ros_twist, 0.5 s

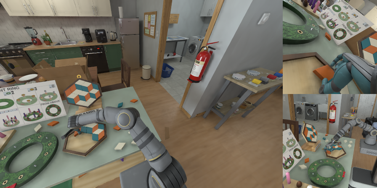R 519 407 827, -1 4 -100, 90 44 1, 27, tips 14 12 91, 13 66 92, 6 37 56. Base. Camera 19 127 1449, 72 -30 -63, -38 -93 0

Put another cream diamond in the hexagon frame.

twist: {linear: {x: 0.062, y: -0.170, z: 0.029}, angular: {x: -0.02, y: 0.00, z: 0.11}}
gripper: {position: 0.027}
thumb: {thumb_x: 0.000, thumb_y: 0.000, thumb_z: -0.002}
index: {index_x: 0.000, index_y: 0.000, index_z: -0.002}
middle: {middle_x: 0.000, middle_y: 0.000, middle_z: 0.005}
cmd_vel: {linear: {x: 0.000, y: 0.000}, angular: {z: 0.000}}
